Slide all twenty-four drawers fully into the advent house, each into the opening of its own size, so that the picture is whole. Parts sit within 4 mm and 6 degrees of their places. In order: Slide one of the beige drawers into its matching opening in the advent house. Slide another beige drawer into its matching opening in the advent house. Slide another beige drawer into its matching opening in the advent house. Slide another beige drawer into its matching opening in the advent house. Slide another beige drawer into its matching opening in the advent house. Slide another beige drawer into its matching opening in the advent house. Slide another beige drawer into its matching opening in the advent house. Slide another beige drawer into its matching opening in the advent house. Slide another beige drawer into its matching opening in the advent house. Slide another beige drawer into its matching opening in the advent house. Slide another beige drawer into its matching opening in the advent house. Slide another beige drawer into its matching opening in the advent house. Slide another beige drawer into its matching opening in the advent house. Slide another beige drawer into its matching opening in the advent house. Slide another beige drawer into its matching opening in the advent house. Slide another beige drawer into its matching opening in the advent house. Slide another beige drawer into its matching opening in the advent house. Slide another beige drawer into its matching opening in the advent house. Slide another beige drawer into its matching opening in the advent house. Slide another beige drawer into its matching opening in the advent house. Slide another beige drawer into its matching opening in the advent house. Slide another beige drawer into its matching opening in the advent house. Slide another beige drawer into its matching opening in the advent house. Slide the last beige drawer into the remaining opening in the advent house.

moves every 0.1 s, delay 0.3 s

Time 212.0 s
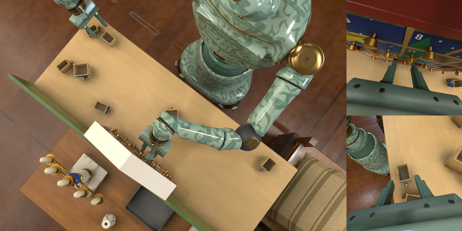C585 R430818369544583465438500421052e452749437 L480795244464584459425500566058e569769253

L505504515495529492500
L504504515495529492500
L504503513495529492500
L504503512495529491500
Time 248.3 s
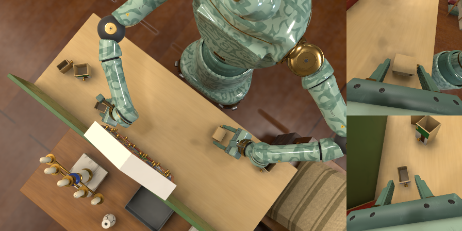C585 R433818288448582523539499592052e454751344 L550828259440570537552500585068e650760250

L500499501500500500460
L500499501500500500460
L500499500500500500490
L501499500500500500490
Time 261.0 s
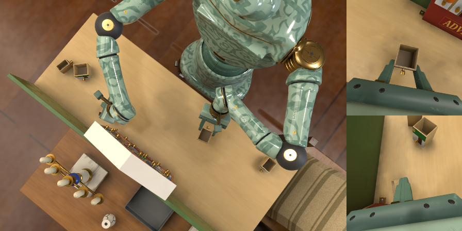C585 R432817291449583524542499591000e452750347 L536816262476583450409499541047e597746239

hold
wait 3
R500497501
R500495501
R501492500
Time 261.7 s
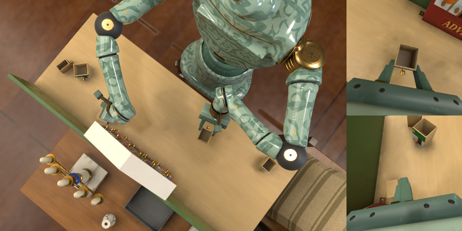C585 R432817291449583524542499591000e452750347 L536816262476583450409499541047e597746239

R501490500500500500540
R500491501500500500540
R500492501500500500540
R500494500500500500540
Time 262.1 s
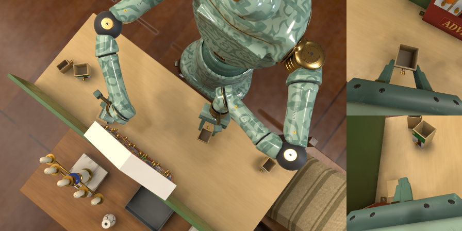C585 R432814291449583524542499591000e451748347 L536816262476583450409499541047e597746239

R500496500500500500540
R500498501500500500522
hold
hold
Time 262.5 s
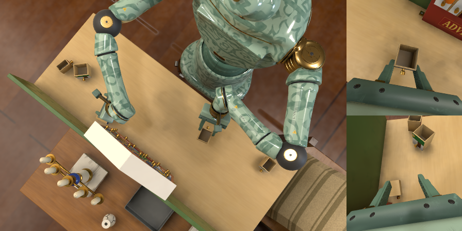C585 R432811291449583524542499591080e451747347 L536816262476583450409499541047e597746239

hold
R501492500500499500478 L500490501
R500486499500497500500 L496481501
R497488493499485499500 L479474501500502500500
R494494487499472497500 L461469501500504500500
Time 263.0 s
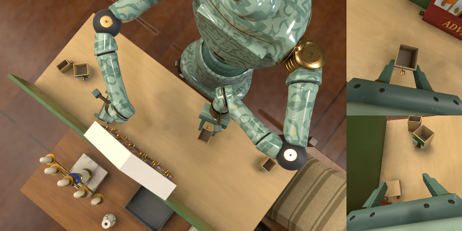C585 R432811292449583524542499591090e451747347 L536816262476583450409499541047e597746239

R492501484500464496500 L451468501500506500500
R493505484500461496500 L447468501499507500500
R496507485500460496500 L446470502500508501500
R497508486500459497500 L445471502500509501500
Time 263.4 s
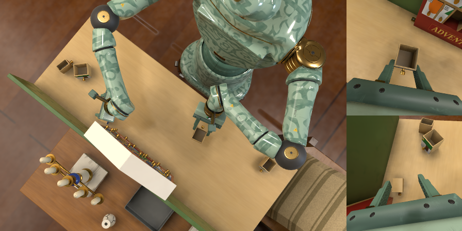C585 R430807287448585507513499599068e447748354 L524804263475584451411499545047e588737242

R498510488501459497500 L444474501499508501500
R499511489502460497500 L443476499499508501500
R499512490502462497500 L446480494500507501500
R500513491502467498500 L453485488500505501500
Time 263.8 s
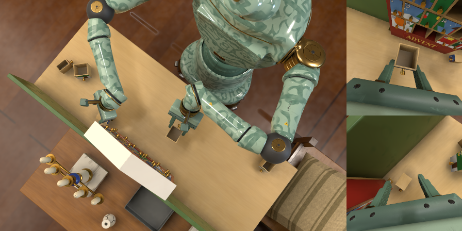C585 R428810281455588481460499592068e443753362 L503792264470584454416499554047e578734246

R500513494501477499500e500506503 L467492485
R501511498500488500500 L482498486
R501506500500495500500 L493499490
R501502501
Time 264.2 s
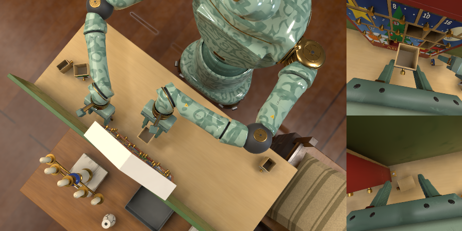C585 R427816277475590465417499555068e442759367 L479783261465584458421499562047e565735253

hold
hold
R500504500 L498500497
R500510499 L496501494
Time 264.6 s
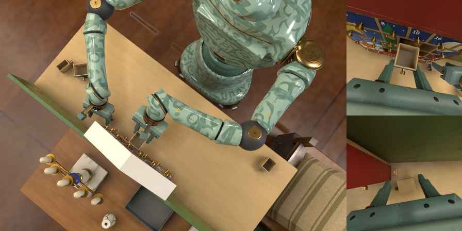C585 R428819276480591462411499546068e442760368 L474783257464583458422498562047e563737255

R500516498 L495500493
R500520498 L494499492
R499521498 L492500490
R499520498 L491500488
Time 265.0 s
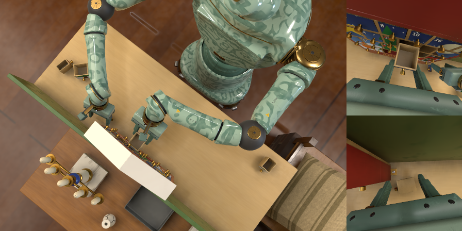C585 R427822276480591463411499546068e443762367 L473783256465583457422498562047e562737255

R499516498 L492500489
R500510498 L494500491
R500506499 L496500494
R500503500 L498499497
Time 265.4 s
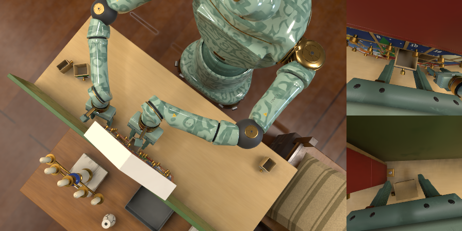C585 R427831275480591463411499546068e444766365 L470783252464583457422499562047e560739256

hold
hold
hold
R500499501500500500460 L501500501500500500510
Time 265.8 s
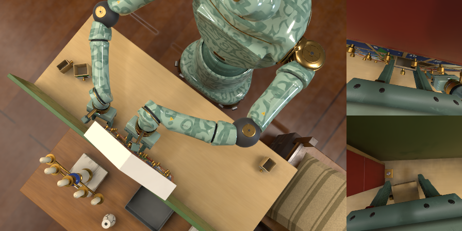C585 R427834274480591463411499546068e445768364 L468783249464583457422499562047e559739257

R500499501500500500460 L500500501500500500507
R500499500500500500460
L501499500
L501499500
R501499501500500500460
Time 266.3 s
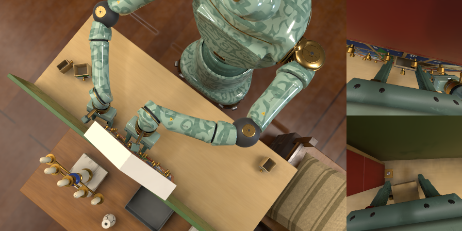C585 R427834275480591463411499546068e445768364 L468783249464583457422498562054e559740257

R501500501500500500490
R500500500500500500490
R500498500500500500490 L502499503
R501495500 L506500507
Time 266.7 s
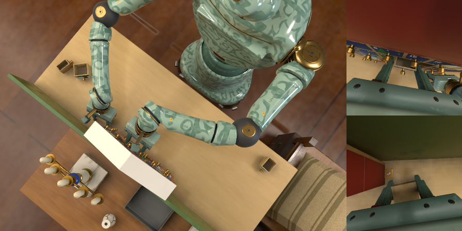C585 R427834275480591463411499546051e445768364 L468783249464583457422498562054e559740257

R501489501 L509499510
R500482501 L510497513
R500477501 L508497511499501500500
R501475500 L504498506
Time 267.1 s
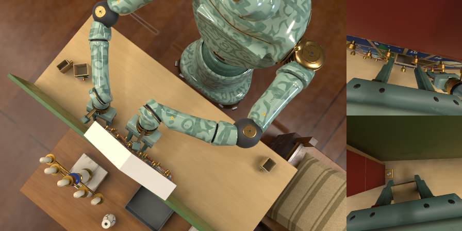C585 R427832275480591463411499546051e445767365 L470783251464583457422498562054e561739256

R501477500 L501498502500500500464
R500481500
R500486500 L501499501
hold
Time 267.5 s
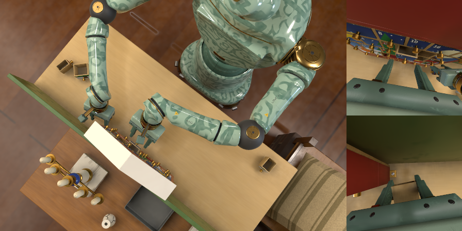C585 R427823275480591463411499546051e444763366 L472782254464583457422499563051e562738255

hold
hold
R500499501
hold
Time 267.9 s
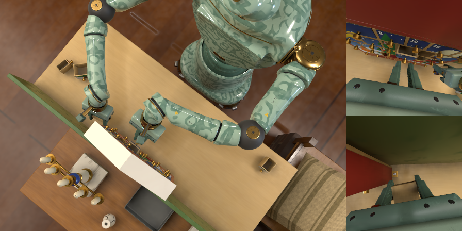C585 R427819274480591463411499546051e443761366 L472782254464583457422499563018e562738255

hold
R501499500
hold
R501498500 L499500499
R500495500 L495500494
R502490502500501500500 L492499490
R504486504500502500500 L491499489
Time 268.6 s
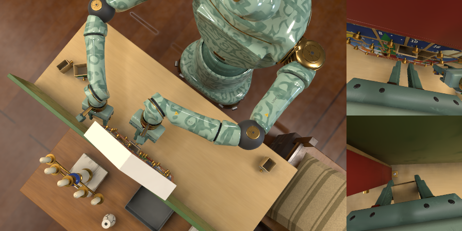C585 R427818275480591463411499546051e443761366 L472782254464583457422499563018e562738255

R510486509500505500500e496489506 L492499490
R518491516500509500500e495489510 L494499492
R522495521500513500500 L497499495
R523497522500516500500 L499499498
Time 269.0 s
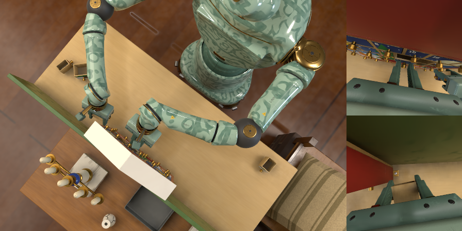C585 R429814276479591463413499549051e442757368 L468782249464583457422499563018e559739257

R524499522500518500500 L503499503
R524501522501519500500 L509500510
R523502523501520500500 L521501515500503500540
R524503523500520500500 L536503517500510500500
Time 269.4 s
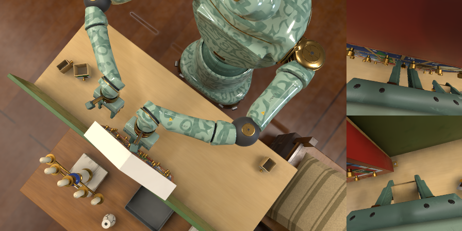C585 R438812284471590467424500565051e440755372 L467782248464583457422499563018e559740258

R525505522500518500500 L547506513500518500500
R525506521500516500500 L553509505500525500500
R522508519501513500500 L553511499500530499500
R517509515501509500500 L550510498500534499500
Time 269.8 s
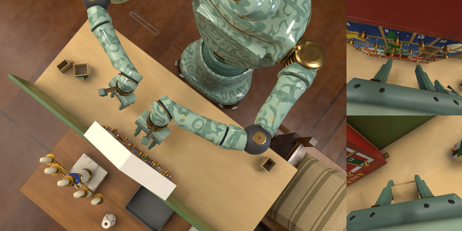C585 R448813294463590477447500584051e440753372 L478783254459582461430499571058e567739251

R510508510500505500500 L548510498500536499500
R505508505500503500500 L547509498500538499500
R502505501 L545509498500539499500
R500502500 L545510497500540499500
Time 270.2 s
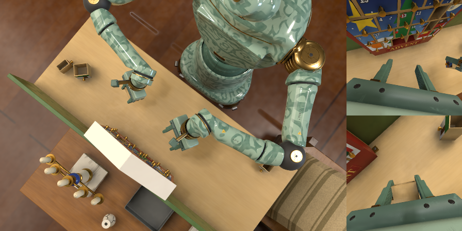C585 R457817302459590484462500592051e441753369 L503788253445582487476500597058e603749238

L545509496501540500500
L544509495501540500500
L543509493500540500500
L544510492500541500500
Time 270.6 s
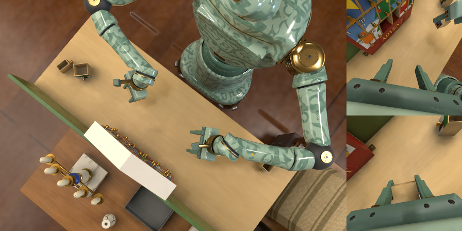C585 R457819302459590484463499593051e441754369 L523792252447583519535500594058e625755239

L544510490500540499500
L545511488500540499500
L546512486500540500500
R501499500 L547513484500540500500
